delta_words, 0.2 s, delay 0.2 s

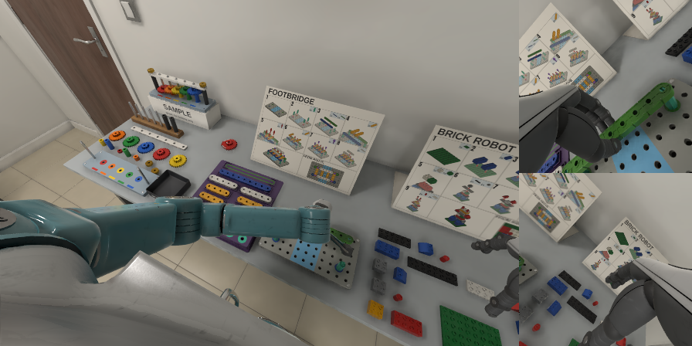R 413 416 104, 0 100 0, 43 0 90, 96, tips 15 -12 123, 21 106 124, 4 106 125. L 176 601 295, 1 100 3, -44 3 -90, 19, tips 15 -30 124, 23 -64 126, 7 -64 125. Base. Camera 669, 0 77 64, 100 0 0

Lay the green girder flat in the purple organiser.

R right 0 L up 17 tipaway 0 close 15t502480493i498511497m499511496 B500500500
